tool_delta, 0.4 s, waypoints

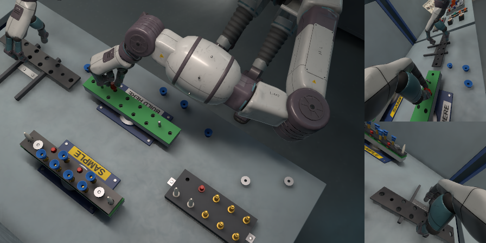R -472 979 761, 0 100 0, -59 0 -81, 71, tips 22 12 154, 30 104 155, 6 104 155. L -195 947 609, 0 100 -2, 100 0 10, 0, tips 21 -44 153, 24 -71 155, 9 -56 79. Base. Camera 1058, 2 89 45, 100 -2 0

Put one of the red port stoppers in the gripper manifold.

R500500500499501501499t500500500i500500500m500500500 L500501517500501501501t501494498i501506498m500501500 B500500500
